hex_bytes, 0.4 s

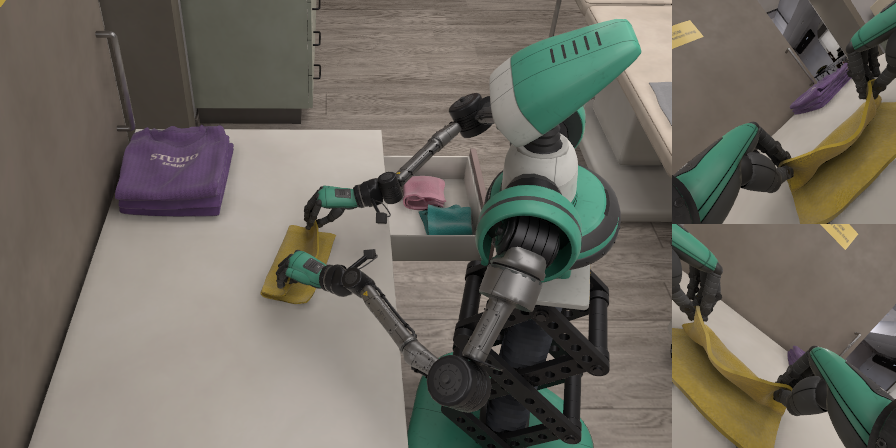R -52 1279 1423, -57 82 -3, -82 -57 -4, 0, tips 16 41 125, 22 52 126, 4 49 125, -13 47 122, -28 49 109. L -99 1277 1235, -47 83 30, 70 56 -44, 0, tips 14 -40 124, 22 -51 126, 6 -50 125, -12 -47 121, -27 -49 109. Base. Camera 2139, 1 67 74, 100 -1 0

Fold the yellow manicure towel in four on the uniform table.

81F75C8357907F082EFFF80080080080080080080080080080080080080080080082F8FF8238697D77CEFFF800800800800800800800800800800800800800800800800800800
